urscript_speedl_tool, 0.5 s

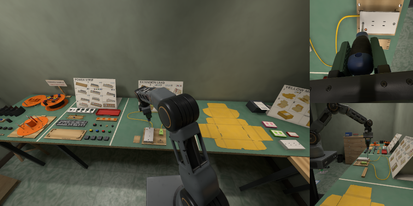R -43 541 502, 18 98 2, 14 -1 -99, 31. Base. Camera 745, 0 65 76, 100 0 0

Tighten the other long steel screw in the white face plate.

speedl(in_tool([0.000, -0.001, 0.000, -0.38, 0.00, 2.20]), a=5)
rq_move(196)
set_base([0.000, 0.000, 0.000])
